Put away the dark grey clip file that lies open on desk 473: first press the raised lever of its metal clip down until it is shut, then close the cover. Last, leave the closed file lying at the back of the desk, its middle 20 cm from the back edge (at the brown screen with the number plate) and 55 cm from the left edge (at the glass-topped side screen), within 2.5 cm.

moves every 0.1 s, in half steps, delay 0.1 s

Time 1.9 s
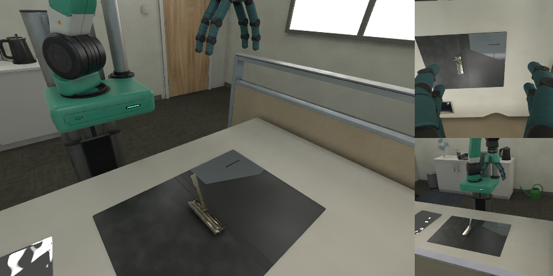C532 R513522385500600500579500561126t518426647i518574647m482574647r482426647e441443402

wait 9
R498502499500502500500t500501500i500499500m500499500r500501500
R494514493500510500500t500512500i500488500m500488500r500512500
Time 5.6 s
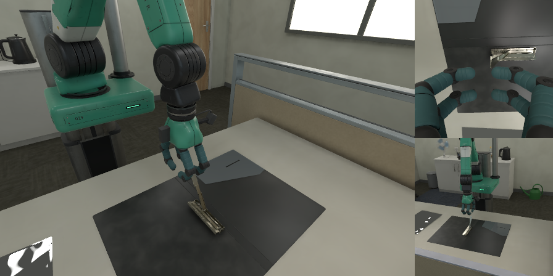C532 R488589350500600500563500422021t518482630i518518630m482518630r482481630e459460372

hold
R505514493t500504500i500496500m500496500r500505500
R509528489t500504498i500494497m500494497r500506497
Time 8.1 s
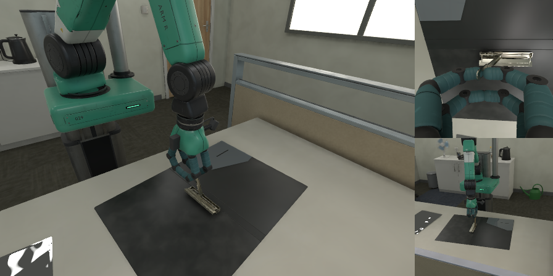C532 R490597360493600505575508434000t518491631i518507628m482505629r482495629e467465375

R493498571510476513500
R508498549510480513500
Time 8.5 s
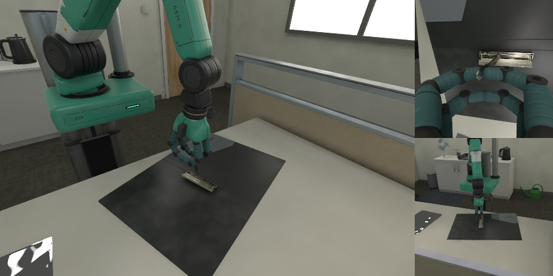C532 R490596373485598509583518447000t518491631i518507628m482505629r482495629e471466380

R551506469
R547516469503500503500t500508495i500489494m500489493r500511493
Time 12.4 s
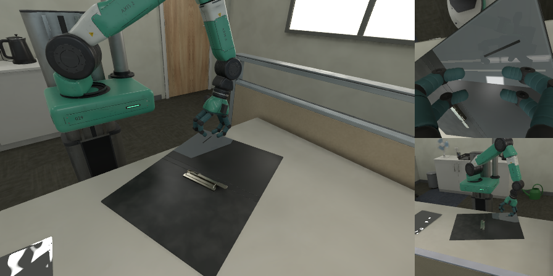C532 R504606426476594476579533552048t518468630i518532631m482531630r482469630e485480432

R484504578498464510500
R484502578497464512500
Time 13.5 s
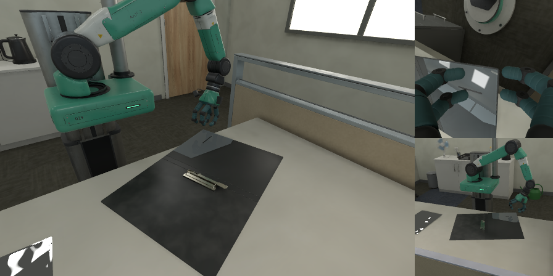C532 R499610449477591464549542576048t518468630i518532631m482531630r482469630e481487453

R500548496
R495550487
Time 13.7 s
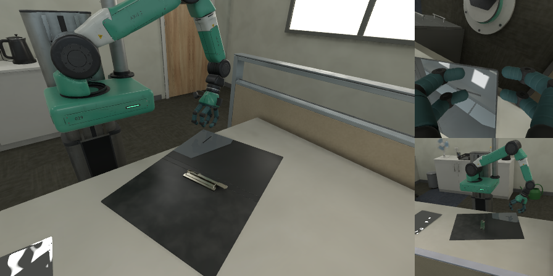C532 R499614449477591464549542576048t518468630i518532631m482531630r482469630e483491454

R486536477
R479512468
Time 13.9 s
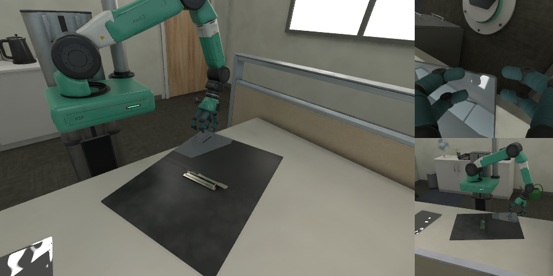C532 R498618447477591464549543576048t518468630i518532631m482531630r482469630e484493453

R478488463
R486448471
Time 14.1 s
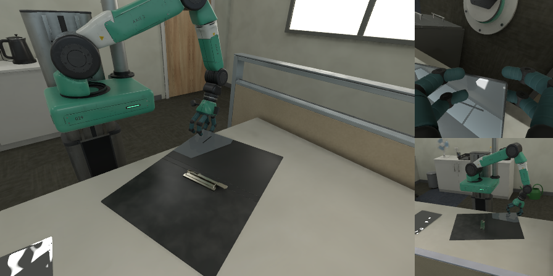C532 R495618443477591465549542576048t518468630i518532631m482531630r482469630e484491451

R492416477
R495398474503500499500
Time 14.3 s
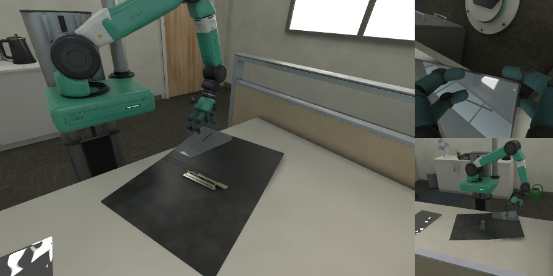C532 R494609441477591465549542576048t518468630i518532631m482532630r482469630e481483448

R494396463505500498500
R491398453508500497500
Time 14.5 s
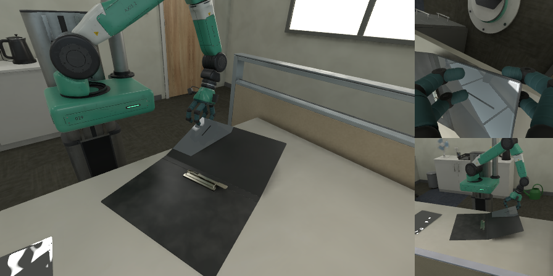C532 R494601438478591466550540577048t518468630i518532631m482532630r482469630e479478446

R487404447510502497500m500500501
R482410439512502496500
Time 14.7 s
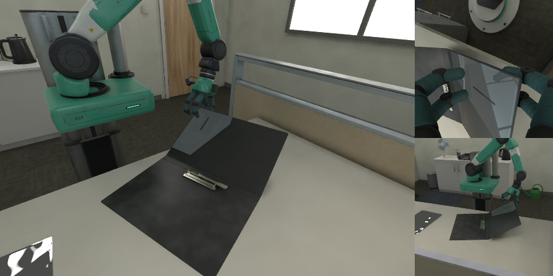C532 R493590433480593469550537578048t518468630i518532631m482532630r482469630e473469439

R478416426515502495500
R475428418517502496500
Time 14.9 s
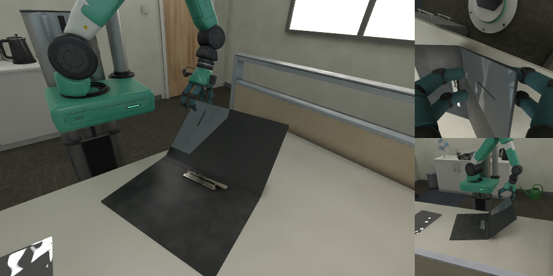C532 R490579424481595476552530580048t518468630i518532631m482532631r482469630e462456427

R473438413520502499500
R469448407522502500500m500500499
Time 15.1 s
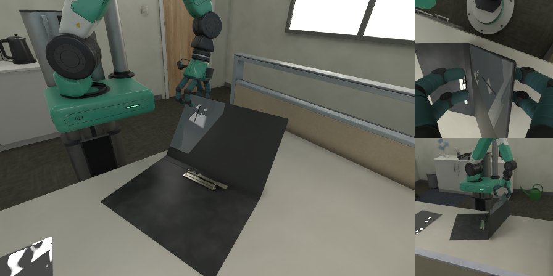C532 R488574418482597481552526581048t518468630i518532631m482532631r482469630e459452422

R465458401524502499500
R462472398524502499500
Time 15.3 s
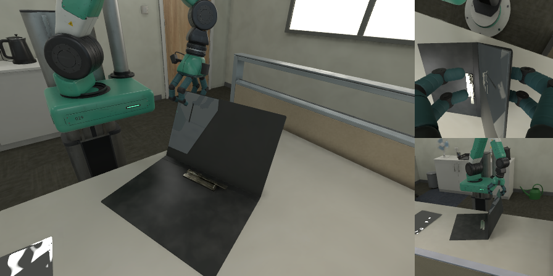C532 R483567405483598492553516583048t518468630i518532631m482532631r482469630e448446410

R462484396526502500500
R461498395526500500500
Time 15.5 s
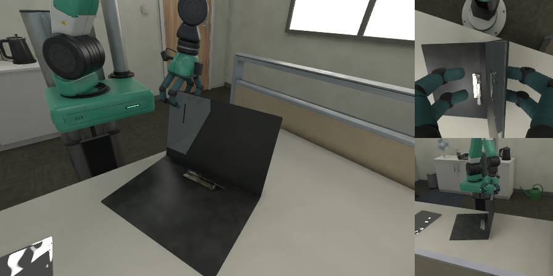C532 R479565394483599502554508584048t518468630i518532631m482532630r482469630e444444402

R459514395529500499500
R456532400529500497500
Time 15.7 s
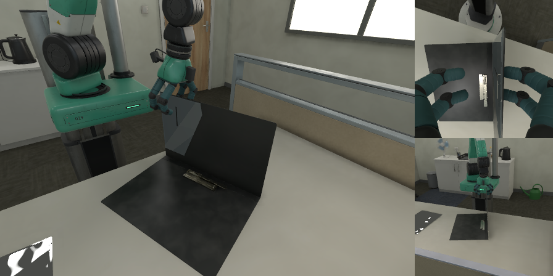C532 R476566386484598510554501584048t518468630i518532631m482532630r482469630e443444398

R459548405528498494500
R456558413527498492500
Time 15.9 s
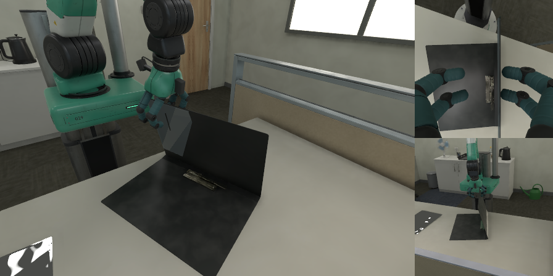C532 R471570376485597521555490583048t518468630i518532631m482532630r482469630e444446389

R453566418525498491500
R457574426522498489500
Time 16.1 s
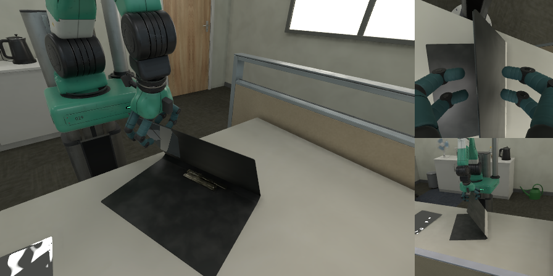C532 R465578365490594533553477581048t518468630i518532631m482532630r482469630e446453371

R459582436521498487500
R464590444519500486500
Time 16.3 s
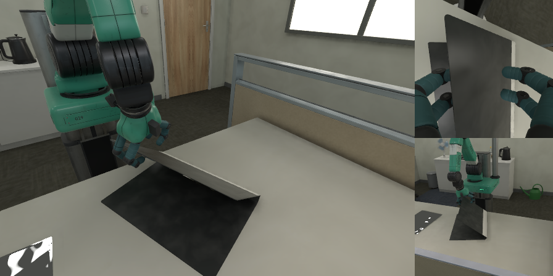C532 R461587359494591541552468579048t518468630i518532631m482532630r482469630e446461358

R469594453514502486500
R476590462510502487500t500501500
